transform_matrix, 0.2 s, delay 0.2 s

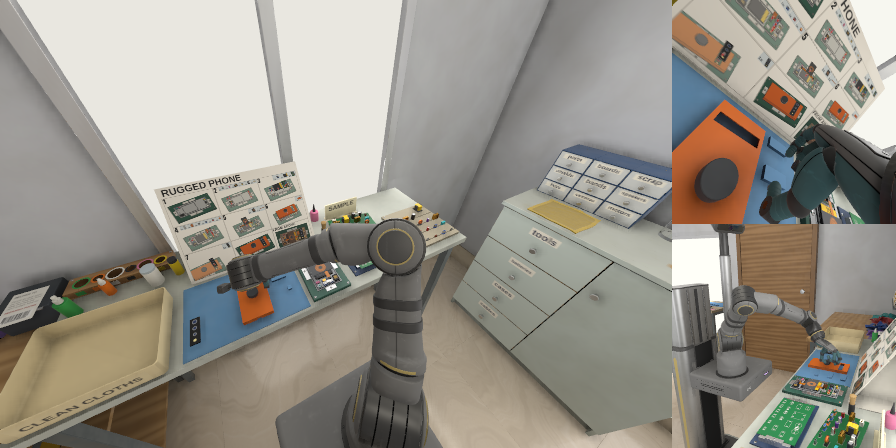R 489 105 891, 9 -12 -99, 94 -33 12, 23, tips 14 15 90, 14 64 91, 5 37 62. Base. Camera 16 120 1440, 69 -35 -63, -46 -89 0
matrix: 0.343 0.936 0.086 0.489 0.935 -0.331 -0.125 0.105 -0.089 0.123 -0.988 0.891; gripper: 0.023; thumb: 0.014 0.015 0.090; index: 0.014 0.064 0.091; middle: 0.005 0.037 0.062
base: 0.000 0.000 0.000

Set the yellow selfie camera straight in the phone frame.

matrix: -0.006 0.988 0.152 0.500 0.988 0.029 -0.152 0.080 -0.154 0.149 -0.977 0.893; thumb: 0.014 0.014 0.090
